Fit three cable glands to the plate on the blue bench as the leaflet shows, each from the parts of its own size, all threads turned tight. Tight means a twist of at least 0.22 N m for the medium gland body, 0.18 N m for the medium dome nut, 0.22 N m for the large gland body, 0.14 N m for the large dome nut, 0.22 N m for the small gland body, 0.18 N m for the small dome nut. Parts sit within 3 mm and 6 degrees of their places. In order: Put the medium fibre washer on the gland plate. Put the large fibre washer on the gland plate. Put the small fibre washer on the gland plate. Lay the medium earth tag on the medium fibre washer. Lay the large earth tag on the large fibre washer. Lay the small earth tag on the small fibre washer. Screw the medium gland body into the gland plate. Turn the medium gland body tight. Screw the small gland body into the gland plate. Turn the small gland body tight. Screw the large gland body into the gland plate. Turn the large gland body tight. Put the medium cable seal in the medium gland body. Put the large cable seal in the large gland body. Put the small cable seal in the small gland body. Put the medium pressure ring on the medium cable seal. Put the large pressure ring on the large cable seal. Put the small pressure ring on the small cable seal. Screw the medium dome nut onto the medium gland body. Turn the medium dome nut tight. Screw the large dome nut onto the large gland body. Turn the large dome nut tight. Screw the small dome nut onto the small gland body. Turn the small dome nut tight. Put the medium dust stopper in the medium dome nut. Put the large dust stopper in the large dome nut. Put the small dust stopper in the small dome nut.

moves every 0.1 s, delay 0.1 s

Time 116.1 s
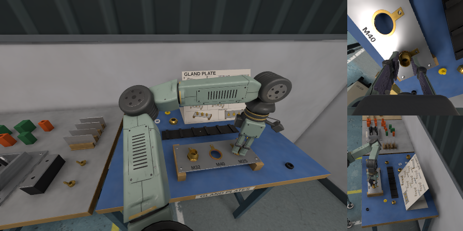C536 R563592325500600500520500598030e474546325

R500500500500443500500e500501501
R500500500500444500500e500501501
R500500500500444500500e500502501
R500500500500447500500e499498499
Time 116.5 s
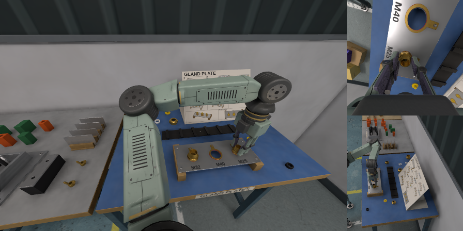C536 R563592325500600500442500581030e474546325

R500500500500466500500
hold
R500500500500498500500
hold
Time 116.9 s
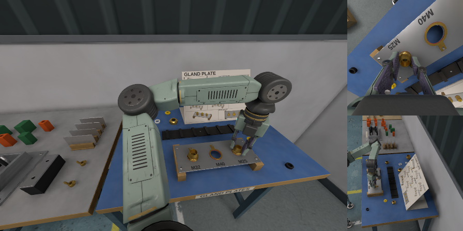C536 R563592325500600500414500552030e474545324

R500500500500501500487
R500500500500506500500
R500500500500512500500
R500500500500522500500
R500500500500532500500
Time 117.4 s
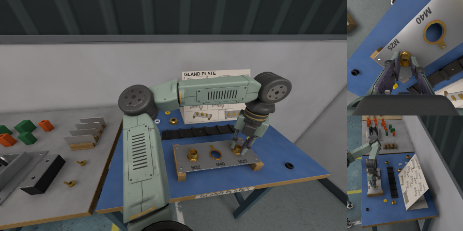C536 R563592325500600500421500561023e474547325

R500500500500544500500
R500500500500552500500
R500500500500556500490e504516507
R500500500500558500500e502508503
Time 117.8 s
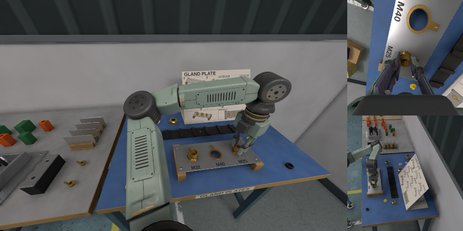C536 R563592325500600500475500597023e476554329

R500500500500559500500e499498499
R500500500500559500500e500503501
R500500500500557500500e500500500
R500500500500558500500e501503501
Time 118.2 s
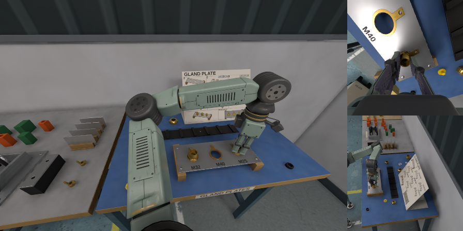C536 R563592325500600500555500584023e476554329

R500500500500558500500e499498499
R500500500500554500500e500502501
R499500500500536500500
hold
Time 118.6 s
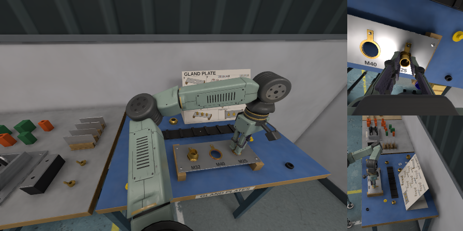C536 R563593325500600500598500521023e476555329

hold
R500500500500500500500
R500500500500500500515
hold
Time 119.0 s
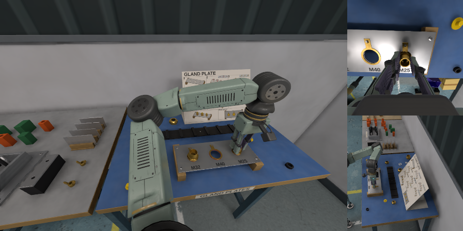C536 R563593325500600500599500516023e476556329

hold
hold
hold
hold
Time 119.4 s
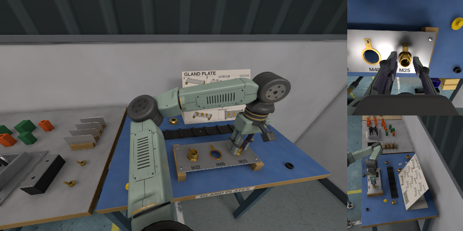C536 R563593325500600500599500516038e476556329

hold
R500501500500497500500
R500502500500494500500
R500505500500495500500
R500508500
R499507500
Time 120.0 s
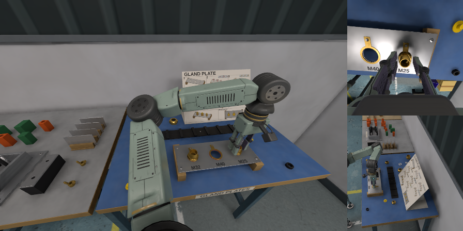C536 R563594325500600500598500522038e476556329

hold
hold
hold
R500500500500500500486
hold
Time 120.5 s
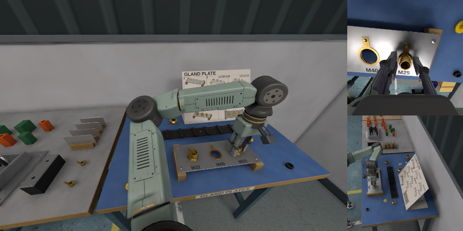C536 R563595325500600500598500522038e475556329

hold
hold
hold
hold
